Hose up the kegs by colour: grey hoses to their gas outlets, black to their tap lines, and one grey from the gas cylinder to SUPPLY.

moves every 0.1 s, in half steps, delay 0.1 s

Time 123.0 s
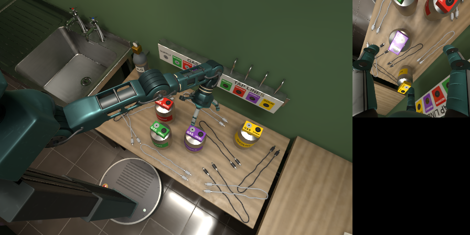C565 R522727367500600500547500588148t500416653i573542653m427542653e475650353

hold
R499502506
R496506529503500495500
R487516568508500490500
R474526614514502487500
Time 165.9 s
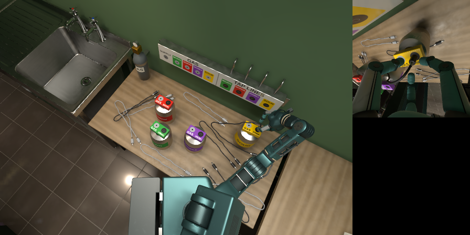C565 R605752355471595512511516402039t500473653i525514653m476514652e580739298

R502412500
R500412500
R500426500
R500446500
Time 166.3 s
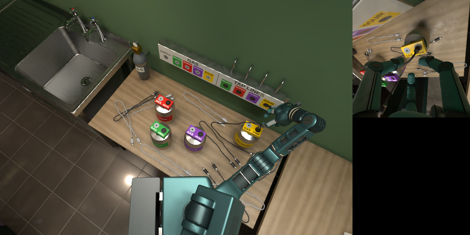C565 R605735355471595512511516402038t500473653i524514652m476514652e584727301

R500472500
hold
hold
hold
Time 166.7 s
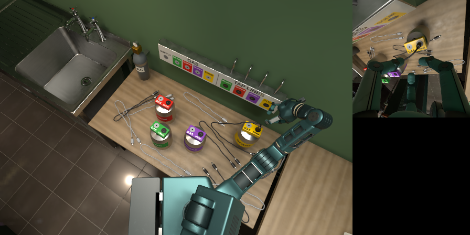C565 R605728355471595512511516402038t500473653i524514652m476514652e586721302

R508516488499506496500t500498500i501501500m498501501
R517534474497512495500
R528556459496520491500
R536570448494526489500t500499500
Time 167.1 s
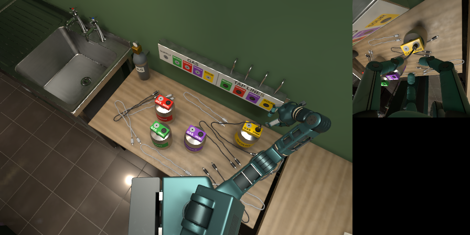C565 R608732351474596512505514401041t500471653i525515652m475514653e586725301

R541584441493530485500
R538592439494530483500
R525598442494528481500
R513598444492526481500
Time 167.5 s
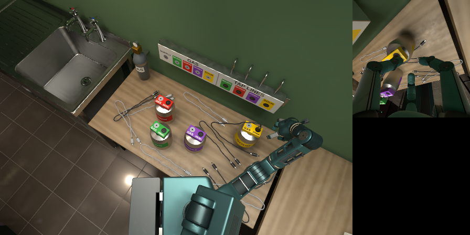C565 R616750340487598513486511402042t500471653i525515653m475515653e583741293

R502592453492520483500
R498582460495516487500
R496566468496512491500
R495548476497508495500
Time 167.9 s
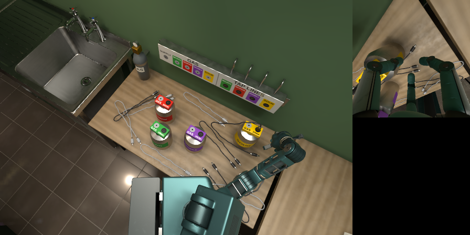C565 R617768330500600510473509404042t500471653i525515653m475515653e574758285

R497530486497504496500
R498516492
R500506498
hold
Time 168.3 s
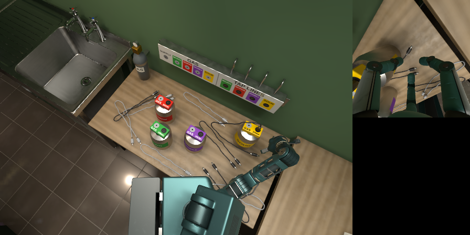C565 R617774327502600508471509405042t500471653i525515653m475515653e569763282

hold
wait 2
R502478508t500501500i499499500m501500500
R504452520498500502500
R505422536499498506500
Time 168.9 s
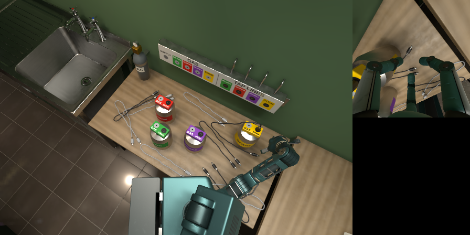C565 R617773328502600508471509405042t500471653i525515652m475515653e569763282

R504404548498498511500
R492394559499496513500
R478398564499492513500
R468424562499492506500
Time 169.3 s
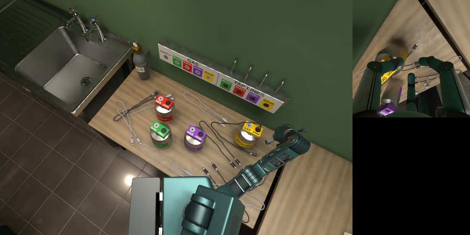C565 R617754337496600507472505404040t500472653i524514652m475514653e578748292

R466456554500492500500
R468486545500494498500
R475502536
R481516524
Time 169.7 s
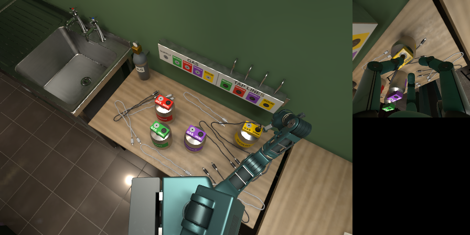C565 R609744349493600506478504403040t500472653i524514652m475514653e577738302

R483520518
R490516510
R493510506500498498500
hold
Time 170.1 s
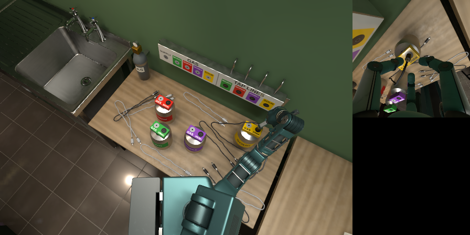C565 R607747352493600506478504403040t500472653i524514652m475514653e575740303

hold
hold
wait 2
R495512505t500502499i497499499m503498499
R488526511t500506498i493496497m508495497
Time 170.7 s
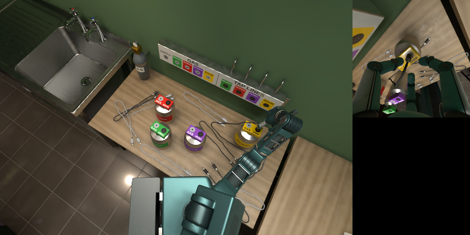C565 R606747353494600505479504402040t500472653i524514652m475514653e575741304

R486534513t500502499i498499499m503498499
R488532511t500505499i495497498m506497498
R493528506t500498501i503502502m497502501
R498522500
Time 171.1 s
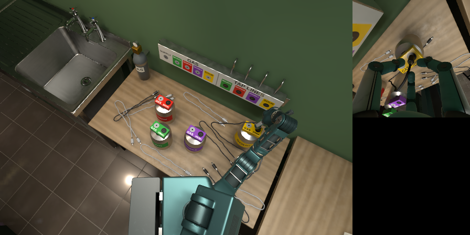C565 R604753355494600505478504402030t500476651i520511651m481511651e572745303

R500514500
Rm498501501
hold
Rt500502500i498499500m501499500
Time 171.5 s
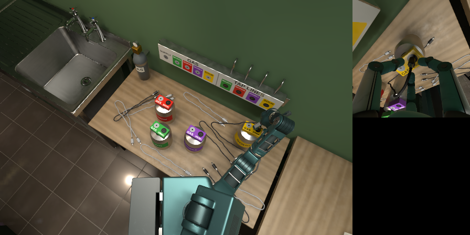C565 R604756355494600505479504402036t500474652i523513652m477513652e570747303

Rt500504500i496497500m504498500
Rt500504500
Rt500504500i495497500m504498500
Rt500504500i495497500m504498500
Rt500504500i495497500m504498500
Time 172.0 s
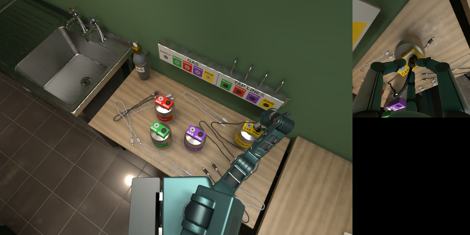C565 R604756355494600505479504402027t500478652i519511653m481511652e570747303

Rt500504500i495497500m504498500
Rt500504500i495497500m504498500
Rt500504500i495497500m504498500
Rt500504500i495497500m504498500
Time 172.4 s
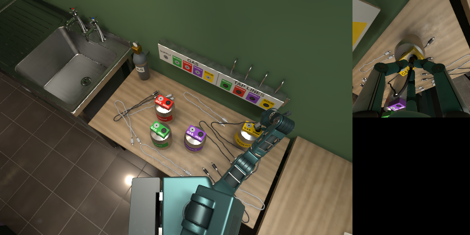C565 R604756355494600505479504402015t500483652i513507653m486508652e570747303

Rt500504500i495497499m504497500
Rt500504500i495497499m504497500
Rt500504500i499499499m505497500
R500500500t500504500m505497499
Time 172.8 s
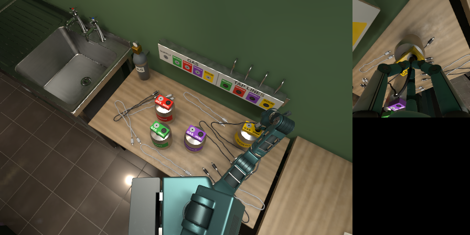C565 R604756355494600506478504402005t500489652i509505653m490506653e570747303

Rt500505500m501499499
Rt500506500
Rt500503498i496498498m506497497
Rt500506496i491495495m512493494
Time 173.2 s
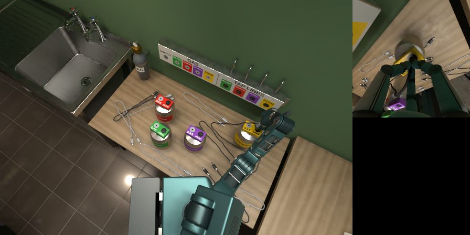C565 R604756355494600506479504402004t500492653i509505653m489506654e571747303

hold
hold
Ri492495496
hold
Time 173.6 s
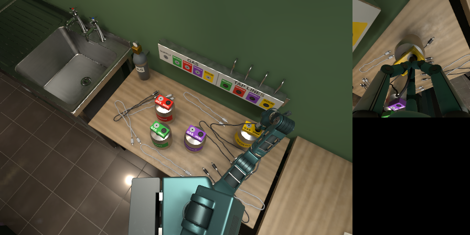C565 R604756355494600506479504402003t500492653i508505652m490506653e571747303

hold
hold
hold
hold
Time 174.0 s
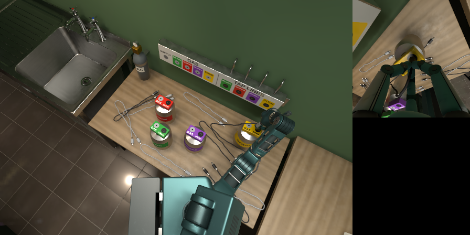C565 R604756355494600506479504402003t500492653i508505652m490506653e571747303

hold
R500506500500500502500
R500510500
R500516500
R500520502
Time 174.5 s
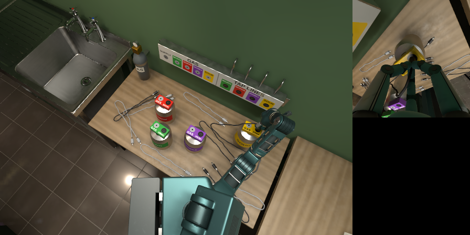C565 R604756355494600506478504402003t500492653i508505652m490506653e571747303

R500520502500500502500
hold
hold
R500526502
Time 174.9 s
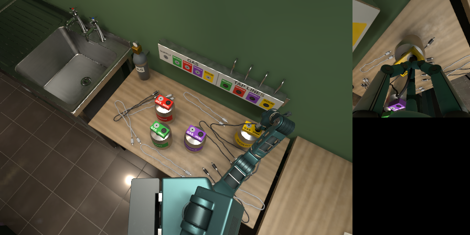C565 R604757355494600507478505402003t500492652i508505652m490506653e571747302

R501534504
R501542504
R501550504
R501556504
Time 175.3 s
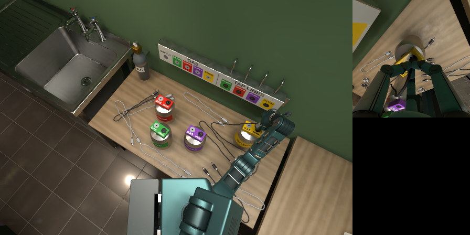C565 R604757355494600508478506403003t500492652i508505652m490506653e570748302

R501560506
hold
R508508511498500500500
hold
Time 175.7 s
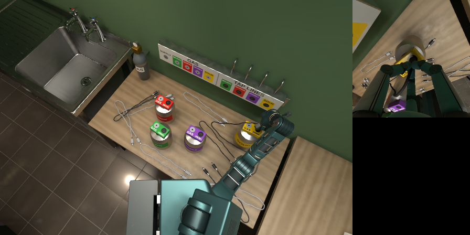C565 R604757355495599509479507403003t500492652i508505651m490506653e570748302

hold
hold
hold
hold
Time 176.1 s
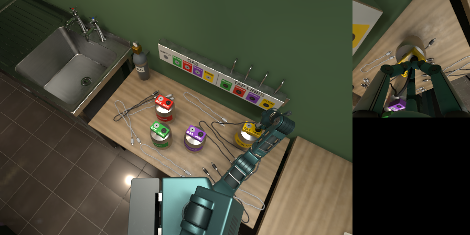C565 R604756355494600508479506402003t500492652i508504652m490506653e571747302

hold
R508532509500502502500
R506546507
R504542507
